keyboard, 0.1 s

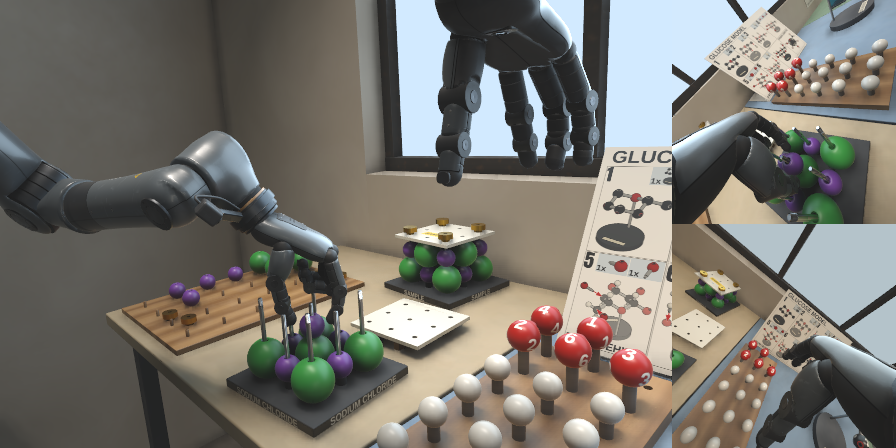R 127 37 380, 0 100 0, 80 0 60, 96, tips 17 -13 122, 29 106 123, 6 107 125, -18 107 121. L -50 234 582, 0 100 0, -100 0 -9, 23, tips 17 -20 123, 26 -73 125, 6 -44 69, -13 -42 61. Base. Camera 329, -2 20 98, 100 8 0

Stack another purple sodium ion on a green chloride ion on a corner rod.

L> a5 r16 w5 x1 middle 0 1 1 ring 0 0 2
